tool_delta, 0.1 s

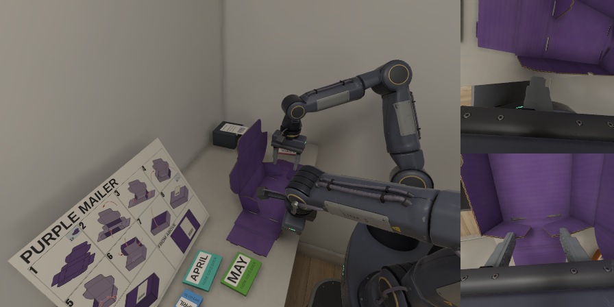R 205 549 779, -1 100 1, -89 -1 46, 67. L 167 533 492, 6 89 45, 33 -44 83, 0. Base. Camera 628, 0 54 84, 100 0 0

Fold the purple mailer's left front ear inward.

R500499509501500500502 L491491516502496513500
